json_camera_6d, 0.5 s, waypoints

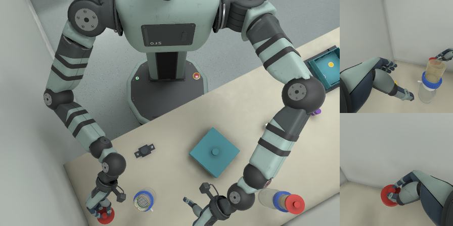R -214 331 901, 22 80 56, -95 31 -7, 5, tips 13 25 104, 13 49 105, 5 37 55, -9 34 50. L 38 305 823, -64 1 77, 25 -94 22, 77, tips 13 6 104, 17 -84 105, 3 -84 105, -11 -84 102. Base. Camera 1906, 1 -21 -98
{"right": {"position": [-0.214, 0.331, 0.901], "rotation": [0.230, 0.515, -0.826, -0.947, 0.313, -0.068], "gripper": 0.005, "thumb": [0.013, 0.025, 0.104], "index": [0.013, 0.049, 0.105], "middle": [0.005, 0.037, 0.055], "ring": [-0.009, 0.034, 0.050]}, "left": {"position": [0.038, 0.305, 0.823], "rotation": [-0.730, -0.330, -0.599, 0.247, -0.944, 0.219], "gripper": 0.077, "thumb": [0.013, 0.006, 0.104], "index": [0.017, -0.084, 0.105], "middle": [0.003, -0.084, 0.105], "ring": [-0.011, -0.084, 0.102]}, "base": [0.000, 0.000, 0.000]}

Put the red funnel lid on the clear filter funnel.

{"right": {"position": [-0.165, 0.260, 0.827], "rotation": [0.371, 0.447, -0.814, -0.855, 0.506, -0.112], "gripper": 0.000, "thumb": [0.015, 0.042, 0.098], "index": [0.016, 0.033, 0.099], "middle": [0.005, 0.037, 0.054], "ring": [-0.009, 0.035, 0.048]}, "left": {"position": [0.038, 0.304, 0.822], "rotation": [-0.730, -0.330, -0.598, 0.247, -0.944, 0.219], "gripper": 0.077, "thumb": [0.013, 0.006, 0.104], "index": [0.017, -0.084, 0.105], "middle": [0.003, -0.084, 0.105], "ring": [-0.011, -0.085, 0.102]}, "base": [0.000, 0.000, 0.000]}
